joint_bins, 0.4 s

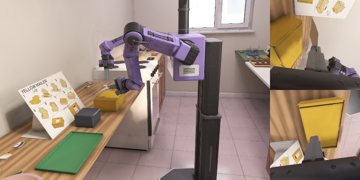R joints 108 42 65 92 -46 -80 -17, 550 -165 1030, 3 21 -98, -99 12 0, 0. L joints 118 15 28 126 -45 76 -136, 501 15 1015, 78 -57 -23, 25 -5 97, 0. Torso joints 826. Base. Camera 291 1450 1439, 4 -95 -30, -100 -3 -5

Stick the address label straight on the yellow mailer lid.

132 128 127 132 128 129 140 0 106 83 159 92 168 134 108 1 128 128 128 128
